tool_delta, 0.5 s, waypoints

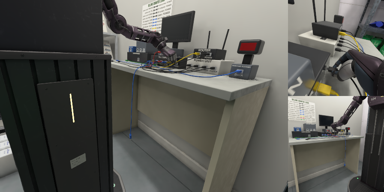R 200 49 887, 45 86 26, 51 0 -86, 0, tips 11 31 103, 14 49 106, 6 38 53, -9 36 47, -18 35 43. Base. Camera 939, 2 31 95, 100 -6 0

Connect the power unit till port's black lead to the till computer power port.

R509497506498501503500t507521491i504476489m500500499r500499500l500500500 B500500500
